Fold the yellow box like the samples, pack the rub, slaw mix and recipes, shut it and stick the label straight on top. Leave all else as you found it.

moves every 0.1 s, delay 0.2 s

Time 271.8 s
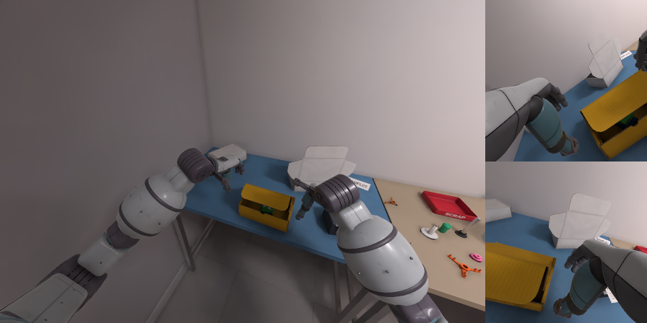C533 R557630367476596513555502583078t521509653i530607655m506607654e606636251 L489612391515595527454531417078t521491653i530393655m506393655e384626298 E515533

R492514514t500504500i500495500m500495500 L526502491t500496500i500505500m500505500
R492513510501498500500t500503500i500497500m500496500 L524501489t500497500i500504500m500505500
R493511506i500498500m500499500 L523501488t500501500i500501500m500501500
R495510503t501509499i500493499m500498499 L524501488t500494499i500505499m500501499
R498509502t500501500i500499500m500498500 L525501489t500499500i500501500m500501500
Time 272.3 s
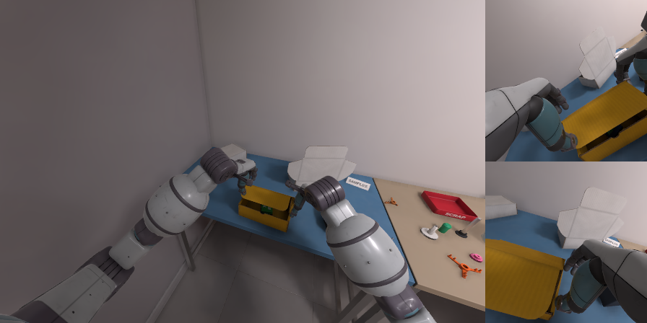C533 R553637373476596512552502586060t521518653i530597655m506598655e602637253 L503614386511597522456524414060t522483653i530403655m506402655e398629305 E515533

R499509501t500504500i500498500m500497500 L525501489t500499500i500501500
R499508501t500498500i500503500m500499500 L524501489i500498500
R499508500t500498500i500503500 L522501490i500499500m500501500
R499509500m500501500 L514501493
hold
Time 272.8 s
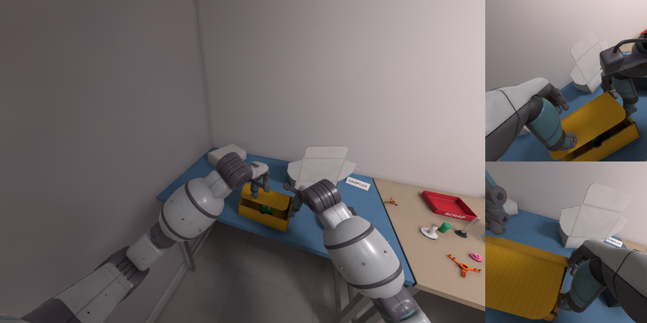C533 R551640374475596513552502586054t522521653i530595654m506596654e601638253 L515615380511597522456524414057t522481653i530404654m506403655e408632307 E515533

Rt498497500 L501500501
R499508500t498496501i500499500
hold
Rt498496501
Rt497495501
L500499503
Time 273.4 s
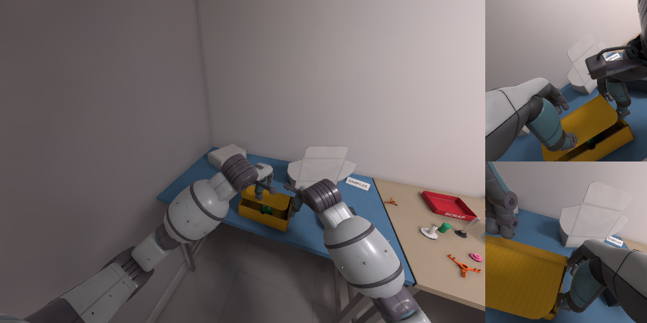C533 R552640374475596512552503586054t523522653i530596654m506596654e601638253 L518615379511597522456524414057t522481653i530404654m506404655e411632307 E515533

Rt497494501
hold
Rt496493500
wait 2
R499508500500500499500 L507502500497500502500
Rt496493501 L513504499495500503500
Rt496493501 L512507498500500500500
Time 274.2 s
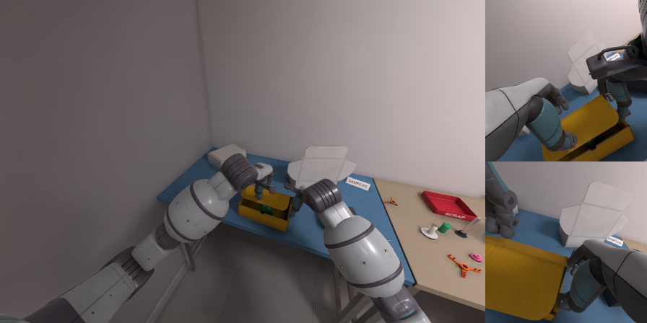C533 R552640374474596512552503586055t522521653i530596654m506596654e601638253 L518615379511597522456524414057t522481653i530404654m506404655e411632307 E515533

Ri500501500 L506509498508500496500
Rt496494500 L499510496514500493500
L497508496517500491500
Ri500501501 L497510496517500490500
L498512497517500491500
